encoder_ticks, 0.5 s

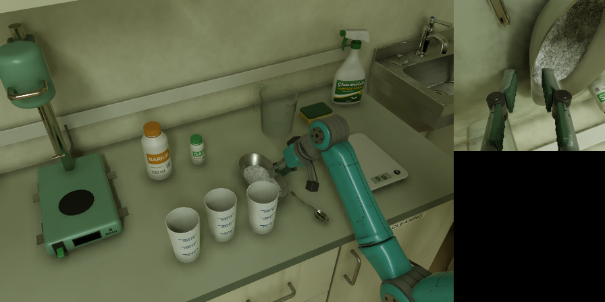R joints 43 24 104 14 -98 12, 827 -414 880, 51 -15 -84, 67 68 29, 30. Camera 639 401 1661, 30 -70 -65, -93 -37 -3
2538,2318,3231,2209,934,2182,30

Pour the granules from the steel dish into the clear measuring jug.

2537,2319,3226,2208,938,2182,0
